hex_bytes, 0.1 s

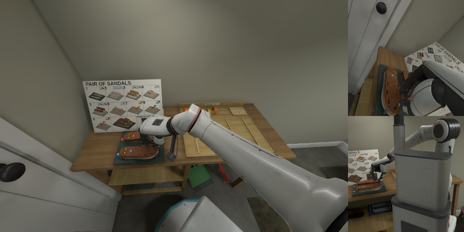R -108 494 292, -16 98 8, -89 -18 42, 13, tips 21 50 176, 33 84 178, 9 84 178, -14 57 93, -30 56 85. Base. Head 43 46. Camera 1386, 0 72 69, 100 0 0

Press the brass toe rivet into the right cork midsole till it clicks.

8057F8804800800800E7880A7F3805800800800800800800800800800800800800800800800800800
